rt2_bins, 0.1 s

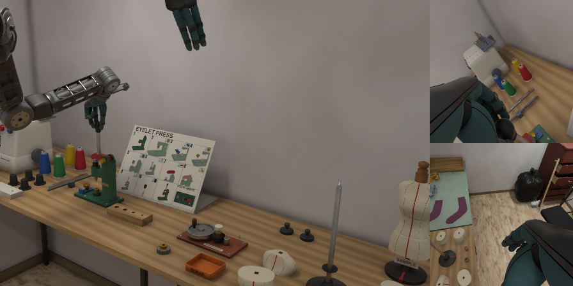R 578 12 726, 25 40 -88, 28 -90 -33, 96, tips 15 -12 123, 21 106 124, 4 106 125, -13 107 122. L 235 719 318, 0 -1 -100, 65 -76 1, 28, tips 15 -23 125, 24 -66 126, 6 -66 126, -10 -40 66. Base. Camera 543 -1082 784, 8 96 -28, 100 -8 3

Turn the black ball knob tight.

0 128 128 128 128 128 128 0 128 128 128 128 128 128 128 128 128 128 128 128 128 128 127 127 128 88 223 128 124 127 128 130 128 128 127 128 128 128 128 128 128 128
